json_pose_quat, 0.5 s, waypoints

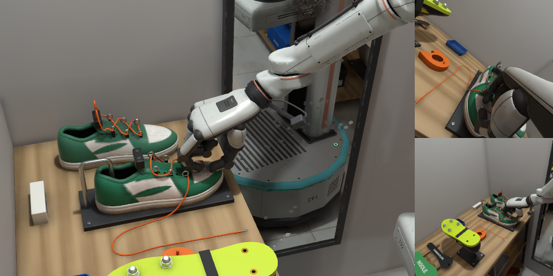R 574 -238 62, 24 2 -97, 95 22 24, 2, tips 25 49 155, 25 84 157, 9 61 102, -14 58 89, -31 56 81. Base. Camera 624 727 918, -5 -78 -62, -100 6 0
{"arm": {"position": [0.574, -0.238, 0.062], "rotation": [0.087, 0.619, 0.776, 0.085], "gripper": 0.002, "thumb": [0.025, 0.049, 0.155], "index": [0.025, 0.084, 0.157], "middle": [0.009, 0.061, 0.102], "ring": [-0.014, 0.058, 0.089], "little": [-0.031, 0.056, 0.081]}, "base": [0.000, 0.000, 0.000]}

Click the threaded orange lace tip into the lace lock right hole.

{"arm": {"position": [0.579, -0.258, 0.064], "index": [0.026, 0.084, 0.157], "middle": [0.008, 0.061, 0.104], "ring": [-0.014, 0.057, 0.093], "little": [-0.030, 0.055, 0.085]}}
